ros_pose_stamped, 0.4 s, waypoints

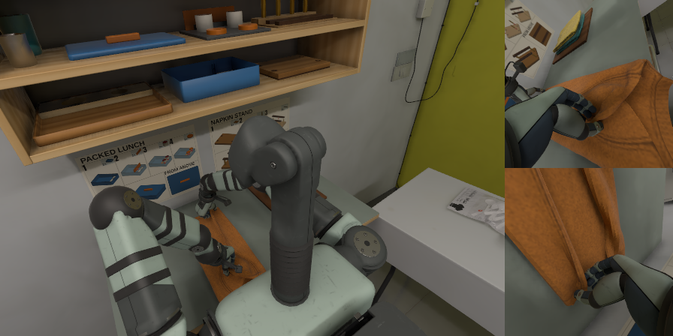R 665 -83 28, 39 -51 -77, 8 85 -52, 18, tips 13 24 105, 18 55 105, 3 54 105, -11 55 102. L 372 -8 36, -6 7 -100, -69 72 9, 18, tips 12 -24 105, 17 -55 105, 3 -55 105, -11 -55 102. Base. Camera -167 189 800, 72 -42 -55, -53 -84 -6
right_pose: {position: {x: 0.6648, y: -0.0828, z: 0.0277}, orientation: {x: -0.017, y: 0.940, z: -0.274, w: 0.200}}
right_gripper: {position: 0.0183}
right_thumb: {thumb_x: 0.0127, thumb_y: 0.0237, thumb_z: 0.1046}
right_index: {index_x: 0.0177, index_y: 0.0548, index_z: 0.1052}
right_middle: {middle_x: 0.0032, middle_y: 0.0544, middle_z: 0.1050}
right_ring: {ring_x: -0.0108, ring_y: 0.0551, ring_z: 0.1021}
left_pose: {position: {x: 0.3725, y: -0.0084, z: 0.0356}, orientation: {x: 0.374, y: -0.926, z: -0.042, w: 0.017}}
left_gripper: {position: 0.0179}
left_thumb: {thumb_x: 0.0125, thumb_y: -0.0241, thumb_z: 0.1046}
left_index: {index_x: 0.0174, index_y: -0.0545, index_z: 0.1054}
left_middle: {middle_x: 0.0034, middle_y: -0.0547, middle_z: 0.1052}
left_ring: {ring_x: -0.0108, ring_y: -0.0551, ring_z: 0.1024}
base: {forward: 0.0000, left: 0.0000, turn_left: 0.000}

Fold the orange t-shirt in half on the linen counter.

right_pose: {position: {x: 0.6648, y: -0.0861, z: 0.0454}, orientation: {x: 0.016, y: 0.978, z: -0.121, w: 0.172}}
right_gripper: {position: 0.0182}
right_thumb: {thumb_x: 0.0128, thumb_y: 0.0238, thumb_z: 0.1046}
right_index: {index_x: 0.0176, index_y: 0.0549, index_z: 0.1051}
right_middle: {middle_x: 0.0031, middle_y: 0.0542, middle_z: 0.1049}
right_ring: {ring_x: -0.0100, ring_y: 0.0546, ring_z: 0.1021}
left_pose: {position: {x: 0.3749, y: -0.0138, z: 0.0607}, orientation: {x: 0.374, y: -0.926, z: -0.042, w: 0.017}}
left_gripper: {position: 0.0181}
left_thumb: {thumb_x: 0.0123, thumb_y: -0.0237, thumb_z: 0.1043}
left_index: {index_x: 0.0175, index_y: -0.0544, index_z: 0.1054}
left_middle: {middle_x: 0.0034, middle_y: -0.0551, middle_z: 0.1050}
left_ring: {ring_x: -0.0107, ring_y: -0.0552, ring_z: 0.1023}
base: {forward: 0.0000, left: -0.0001, turn_left: 0.000}
